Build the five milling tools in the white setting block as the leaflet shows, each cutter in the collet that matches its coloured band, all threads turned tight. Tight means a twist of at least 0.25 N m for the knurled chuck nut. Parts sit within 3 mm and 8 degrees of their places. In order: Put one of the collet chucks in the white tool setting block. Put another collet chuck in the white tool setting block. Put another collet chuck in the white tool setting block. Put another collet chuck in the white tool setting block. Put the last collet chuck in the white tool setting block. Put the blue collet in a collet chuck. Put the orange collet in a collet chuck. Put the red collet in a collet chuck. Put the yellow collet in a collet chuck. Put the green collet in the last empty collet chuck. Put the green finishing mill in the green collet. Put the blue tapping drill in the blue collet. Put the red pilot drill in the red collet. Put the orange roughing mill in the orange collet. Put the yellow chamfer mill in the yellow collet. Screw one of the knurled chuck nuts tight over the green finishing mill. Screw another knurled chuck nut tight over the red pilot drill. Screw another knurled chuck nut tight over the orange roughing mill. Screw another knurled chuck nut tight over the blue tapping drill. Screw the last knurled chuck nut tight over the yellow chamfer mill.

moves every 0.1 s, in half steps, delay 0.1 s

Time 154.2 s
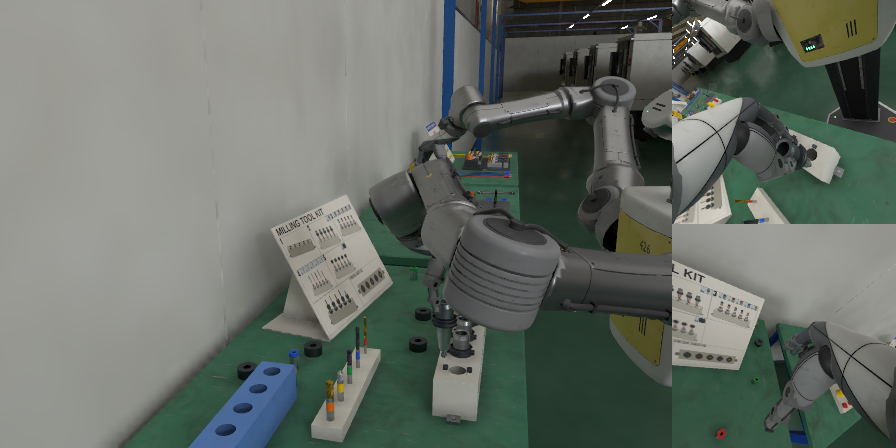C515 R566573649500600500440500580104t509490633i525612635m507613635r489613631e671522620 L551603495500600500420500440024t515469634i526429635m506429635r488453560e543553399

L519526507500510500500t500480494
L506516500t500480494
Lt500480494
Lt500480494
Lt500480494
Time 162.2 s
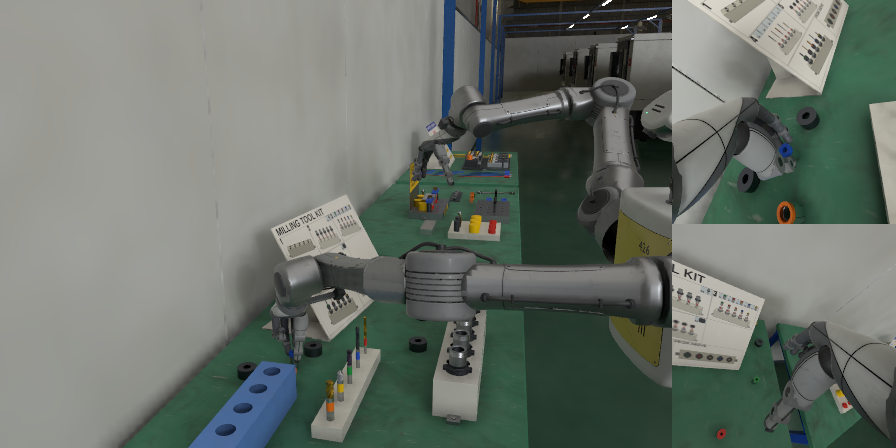C515 R566573649500600500440501580104t509490633i525612635m507613635r489613631e671523620 L475645537501600500533500406016t516465635i526434635m507433636r489456571e539575448

Lt501488496i499503498m500505497r500500497
Lt502483495i499508498m500509497
L503490497t501486496r500500497
L505476497t500492498i500504499m500506498r500500497
L515460504t500492498r500500497
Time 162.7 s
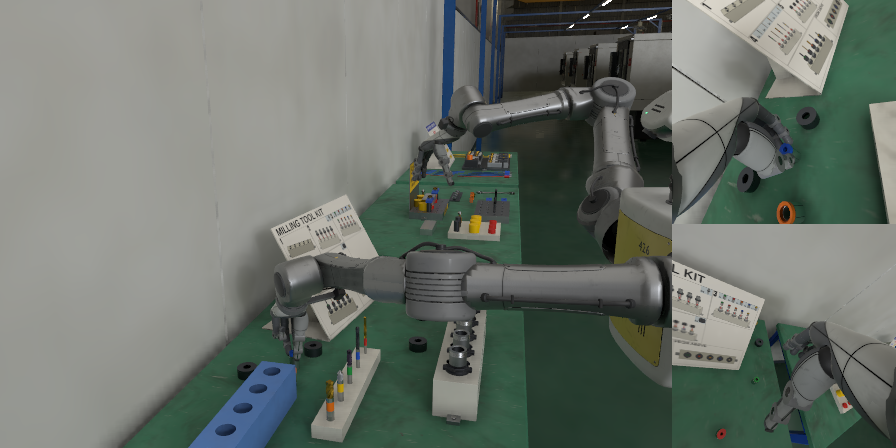C515 R566573649500600500440501580104t509490633i525612635m507613635r489613631e671523620 L475644537501600500533500406013t516463634i525434635m507432635r489456568e538574447

L533446517t500491498i499504499r500500497e499456502
L554442531t500490497r500499497
L573446544t501488496i499505499m499507497r500499497
L586452551t501486495i499506498m499508497r500499497
L589460554t501486495
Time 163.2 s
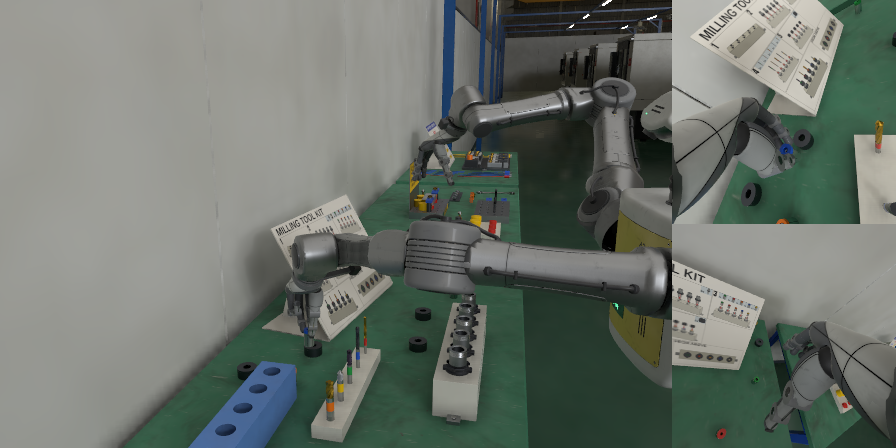C515 R566573649500600500440501580104t509490633i525612635m507613635r489613631e672523620 L488632545500600500533500406013t516463634i525434635m507432635r489455563e539559447

L592464551t501486496i499508498m500509497r500499498e515442529
L593466547t501486496e517444529
L597466540t501486496r500498499
L602466530t501485495
L602464520t501485495
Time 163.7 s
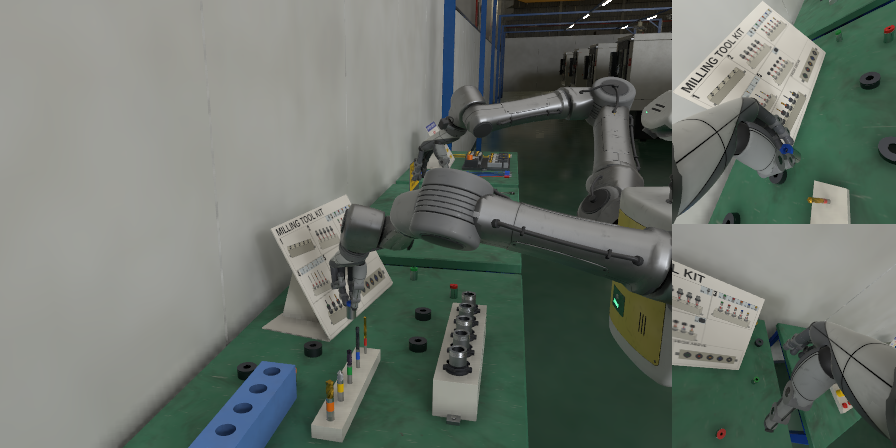C515 R566573649500600500440501580104t509490633i525612635m507613635r489613631e671522620 L512623558500600500533500406013t516463634i526435635m507433635r489454560e544544452

L605466511t501485495e519450507
L606466499t501485495
L606466488t501485495
L605468478t501485495
L603468471t501485495e511468482
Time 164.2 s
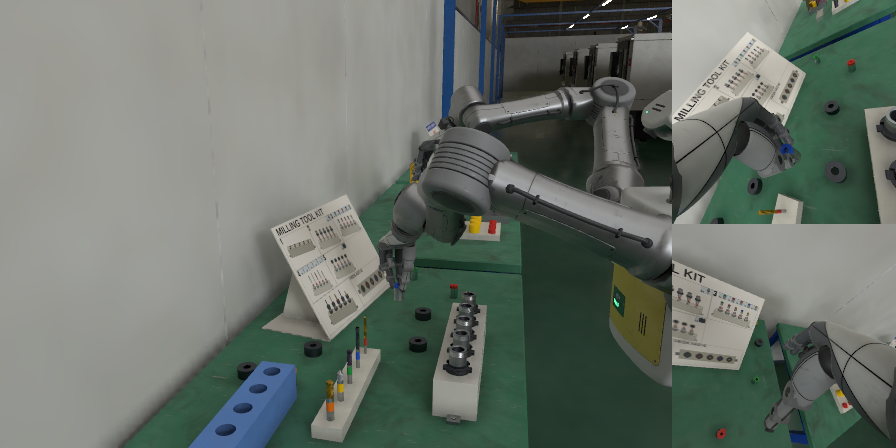C515 R566573649500600500440501580104t509490633i525612635m507613635r489613631e671522620 L540614559500600501533501406013t516463634i526435635m507433635r489453560e547532449

L602472466t501485495e512470485
L602476466t501485495e511474488
L593486468t501485495
L579498473t501485495
L554512481t501485495
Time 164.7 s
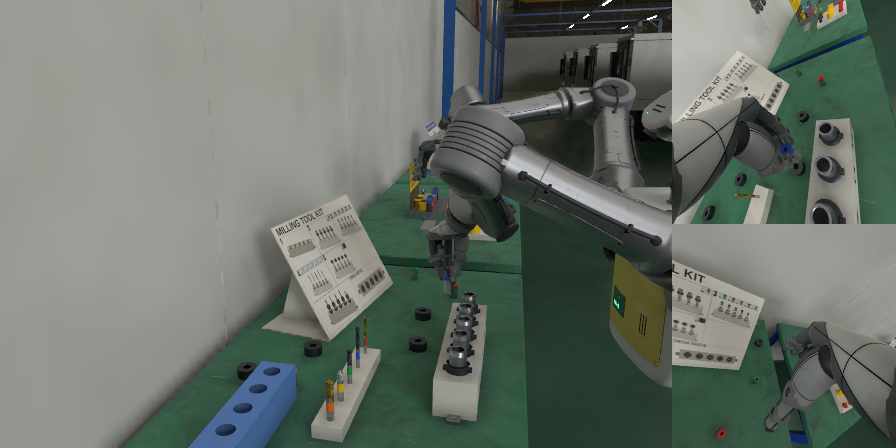C515 R566573649500600500440501580104t509490633i525612635m507613635r489613631e671523620 L565609551500600501533501406013t516463634i526435635m507433635r489453560e549527446

L528520489t501485495i498507497
L510520494t501485495
Lt501485495
Lt501485495
Lt501485495
